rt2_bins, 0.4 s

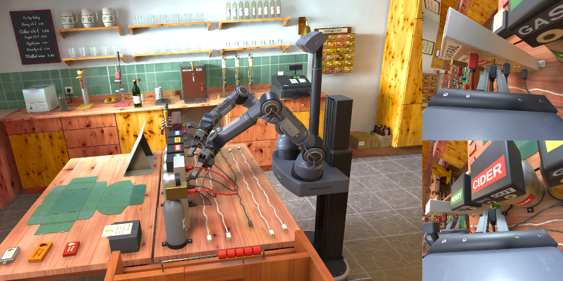R 659 57 224, 56 53 -63, 1 -77 -64, 15. L 654 293 210, 57 67 -47, 0 -57 -82, 15. Base. Camera 687 1578 823, -9 -94 -33, -99 11 -5

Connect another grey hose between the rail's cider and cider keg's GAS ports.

0 150 125 128 128 122 123 254 149 128 129 129 123 123 255 127 128 128
